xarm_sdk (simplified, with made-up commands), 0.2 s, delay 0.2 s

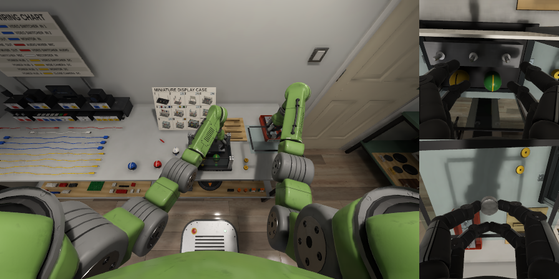R 568 -347 222, 0 0 -100, 0 100 0, 20, tips 18 -17 145, 18 19 146, -18 5 141, -18 -4 141. L 555 -33 117, -1 1 -100, 0 -100 -1, 91, tips 18 54 146, 18 -53 147, -18 -39 146, -18 39 146. Base. Head 0 55. Camera 108 -2 821, 57 0 -82, 0 -100 0
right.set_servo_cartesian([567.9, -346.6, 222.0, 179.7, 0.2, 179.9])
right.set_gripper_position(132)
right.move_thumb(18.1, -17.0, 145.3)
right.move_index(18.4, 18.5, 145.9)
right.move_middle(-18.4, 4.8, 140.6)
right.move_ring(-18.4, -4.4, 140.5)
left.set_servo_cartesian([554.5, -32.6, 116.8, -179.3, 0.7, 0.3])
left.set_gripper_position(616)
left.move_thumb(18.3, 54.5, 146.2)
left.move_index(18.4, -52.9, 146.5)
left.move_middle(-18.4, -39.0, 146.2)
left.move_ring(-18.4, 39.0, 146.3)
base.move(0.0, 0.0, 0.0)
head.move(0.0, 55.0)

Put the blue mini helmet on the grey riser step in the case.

right.set_servo_cartesian([567.6, -346.5, 223.2, 179.8, 0.1, 179.9])
right.set_gripper_position(33)
right.move_thumb(18.1, 17.5, 124.3)
right.move_index(19.4, -31.4, 108.9)
right.move_middle(-18.4, -27.7, 116.5)
right.move_ring(-18.4, 28.2, 116.4)
left.set_servo_cartesian([552.6, -21.8, 197.2, -179.6, 1.1, 4.1])
left.set_gripper_position(543)
left.move_thumb(18.3, 48.7, 146.3)
left.move_index(18.4, -48.7, 146.6)
left.move_middle(-18.4, -47.4, 146.6)
left.move_ring(-18.4, 47.2, 146.5)
head.move(-0.2, 55.0)
